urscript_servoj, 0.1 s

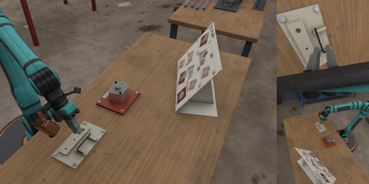R joints 12 -23 124 10 53 69, 512 -63 83, 46 5 -89, 88 6 46, 17. Camera 1056 -419 815, -44 61 -66, 81 59 1
servoj([0.2084, -0.4026, 2.1716, 0.1775, 0.9171, 1.2120])
rq_move(216)

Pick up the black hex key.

servoj([0.2773, -0.3975, 2.2129, 0.2672, 0.8622, 1.0269])
